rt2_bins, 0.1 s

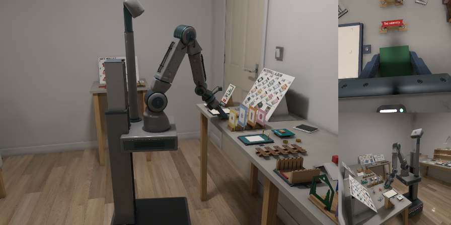R 476 180 34, 64 9 -77, 14 -99 0, 66. Base. Camera 90 -1500 564, 3 96 -29, 100 -4 -3

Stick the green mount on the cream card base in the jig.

0 128 128 133 128 128 128 108 128 128 128
